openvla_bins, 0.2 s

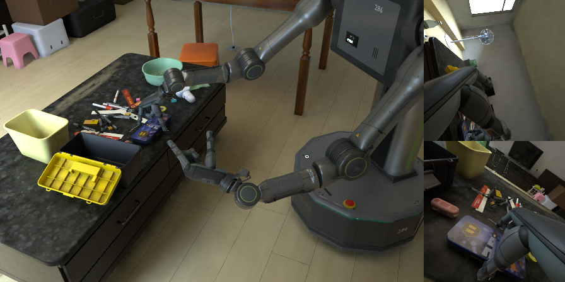R -259 -70 1678, 0 86 52, -91 -22 36, 77, tips 18 -9 148, 18 119 149, 8 52 88, -12 48 75, -26 47 69. L -68 -3 1214, -32 -86 39, 94 -23 25, 77, tips 18 9 148, 18 -119 149, 8 -52 88, -12 -48 78, -25 -47 71. Camera 978, -3 -80 -60

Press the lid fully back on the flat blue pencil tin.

128 112 118 123 127 130 172 128 128 128 128 128 128 128 128 128 128 128 129 128 128 128 128 128 128 128 128 128 171 128 128 128 128 128 128 128 128 128 128 128 128 128 128 128
